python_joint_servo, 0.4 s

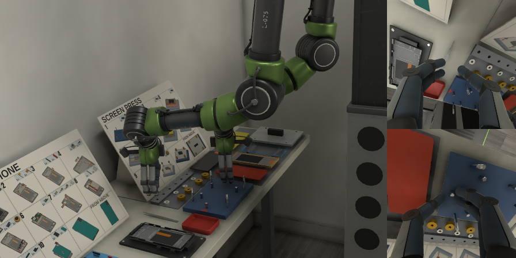R joints -44 0 72 -32 -90 -62, 343 -28 840, -6 6 -100, -35 94 7, 20, tips 0 -21 146, 12 16 147, -12 16 147. L joints 8 -1 81 41 -77 91, 465 207 893, 0 0 -100, 31 -95 0, 23, tips 0 21 146, 12 -20 147, -12 -20 147. Torso joints 843. Base. Camera -354 1346 1599, 47 -80 -36, -87 -48 -8
right.servo_j([-0.777, -0.003, 1.259, -0.550, -1.572, -1.075])
right.gripper.move(0.020)
right.move_thumb(0.000, -0.021, 0.146)
right.move_index(0.012, 0.016, 0.147)
right.move_middle(-0.012, 0.016, 0.147)
left.servo_j([0.148, -0.010, 1.418, 0.712, -1.340, 1.589])
left.gripper.move(0.023)
left.move_thumb(0.000, 0.021, 0.146)
left.move_index(0.012, -0.020, 0.147)
left.move_middle(-0.012, -0.020, 0.147)
torso.move(0.843)
base.move(0.000, 0.000, 0.000)

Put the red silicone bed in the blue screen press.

right.servo_j([-0.720, -0.062, 1.357, -0.554, -1.644, -1.029])
right.gripper.move(0.041)
right.move_thumb(0.000, -0.029, 0.146)
right.move_index(0.012, 0.028, 0.147)
right.move_middle(-0.012, 0.028, 0.147)
left.move_thumb(0.000, 0.020, 0.146)
left.move_index(0.012, -0.019, 0.147)
